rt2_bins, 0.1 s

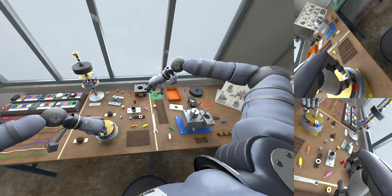R 520 -259 972, 0 0 -100, 56 83 0, 20, tips 17 22 106, 17 72 108, 6 43 74, -10 40 66, -21 39 60. L 436 90 886, 14 -7 -99, 33 94 -2, 4, tips 17 -34 124, 16 -61 126, 7 -45 62, -10 -43 55, -22 -42 51. Base. Head -24 45. Camera 124 -33 1388, 65 -29 -71, -41 -91 0

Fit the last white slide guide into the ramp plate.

0 128 128 128 128 128 128 200 128 128 128 128 128 128 128 128 128 128 128 128 128 128 128 128 128 128 128 128 128 255 127 132 129 127 124 129 128 128 128 128 128 128 128 128 128 128 128 128 128 128
